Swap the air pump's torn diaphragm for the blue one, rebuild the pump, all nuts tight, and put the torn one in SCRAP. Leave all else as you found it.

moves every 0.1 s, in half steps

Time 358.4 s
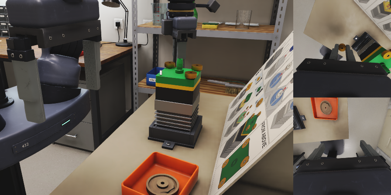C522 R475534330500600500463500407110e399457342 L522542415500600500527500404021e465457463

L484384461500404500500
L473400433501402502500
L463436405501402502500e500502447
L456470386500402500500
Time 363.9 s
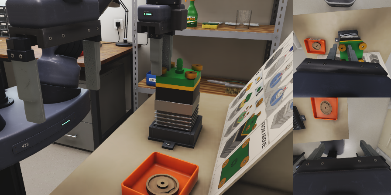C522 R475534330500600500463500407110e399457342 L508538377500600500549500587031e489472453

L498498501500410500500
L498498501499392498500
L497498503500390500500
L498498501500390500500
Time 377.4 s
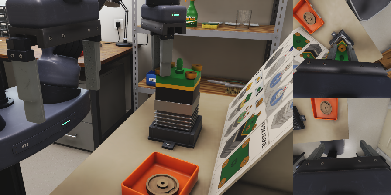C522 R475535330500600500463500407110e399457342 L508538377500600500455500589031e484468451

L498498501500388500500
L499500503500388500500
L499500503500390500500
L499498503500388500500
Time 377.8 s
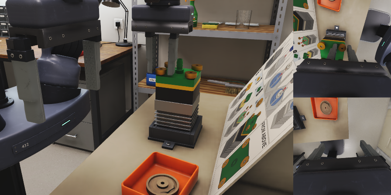C522 R475535330500600500463500407110e399457342 L508538377500600500403499525031e479466449

L498498501500386500500
L498498501500390500500
L498498501500388500500
L499498503500388500500e486492492
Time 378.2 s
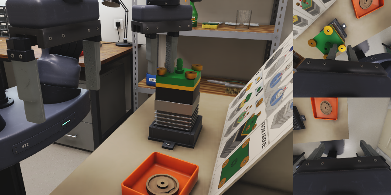C522 R475535330500600500463500407110e399457342 L508538377500600500418500442031e475463447

L499498503500390500500
L499500503500386500500
L498498501500388500500
L498498501500388500500
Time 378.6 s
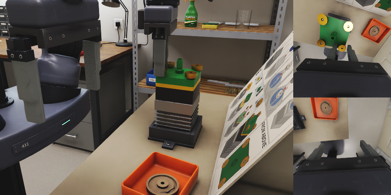C522 R475535330500600500463500407110e399457342 L508538377500600500489500401031e471461444

L498498501500386500500
L499500503500390500500
L499498503500388500500
L499498503500388500500
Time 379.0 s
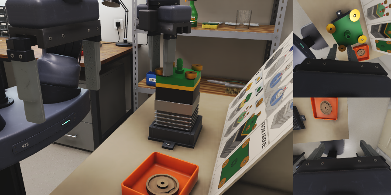C522 R475535330500600500463500407110e399457342 L508538377500600500568500427031e466460441

L498498501499414498469
L498500501500458500500
hold
hold
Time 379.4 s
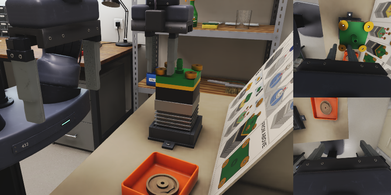C522 R475535330500600500463500407110e399457342 L508538377500600500591500459031e464459439

hold
hold
hold
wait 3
L499498503499548498500
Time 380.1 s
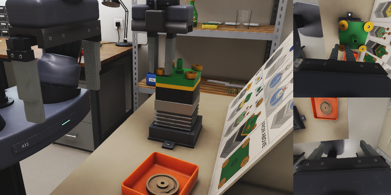C522 R475535330500600500463500407110e399457342 L508538377500600500591500459021e464459439

L499498503499598498500
L499498503500614500500
L499498503500614500500
L499498503500616500500
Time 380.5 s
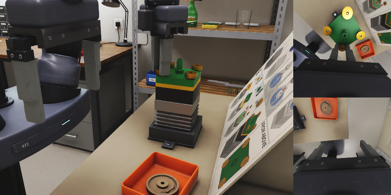C522 R475535330500600500463500407110e399457342 L508538377500600500533500406021e469460443

L501498502500614500500
L500498500500614500500
L500498500500614500500
L500498500500614500500
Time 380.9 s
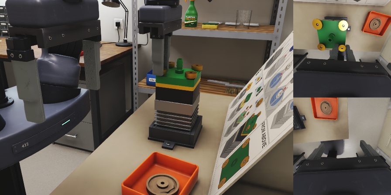C522 R475534330500600500463500407110e399457342 L508538377500600500459500409021e473462445

L500498500500614500500
L500498500500614500500e526514514
L498498501500618500500
L498498501500616500500
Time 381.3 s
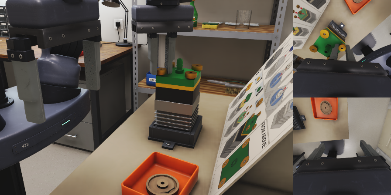C522 R475535330500600500463500407110e399457342 L508538378500600500401500484021e478465448

L498498501498614501500
L498498501498616501500
L498498501500614500500
L498498501500614500500
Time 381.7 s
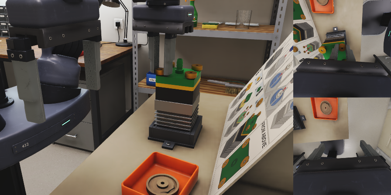C522 R475534330500600500463500407110e399457342 L508538378500600500424500565021e482467450

L498498501500616500500
L498498501500614500500
L498498501500618500500
L496498501500614500500
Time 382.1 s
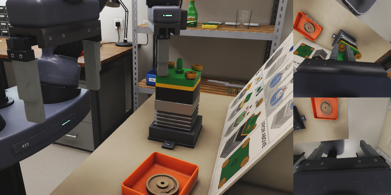C522 R475534330500600500463500407110e399457342 L508538377500600500502500600021e487470452

L496498501500608500510
L496498501500566500500
L496498501500524500500
hold
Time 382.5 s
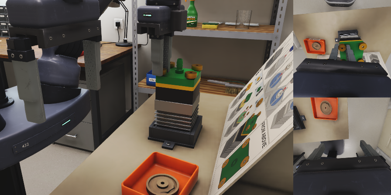C522 R475535330500600500463500407110e399457342 L508538377500600500551500586023e489472453

hold
L501500502
L501500502500490500500
L499500503500452500500
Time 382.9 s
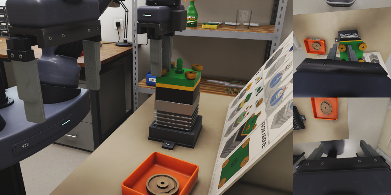C522 R475535330500600500463500407110e399457342 L508538377500600500551500586031e489472453

L498498501500410500500
L498498501500392500500e487490494
L498498501500386500500
L498498501500386500500
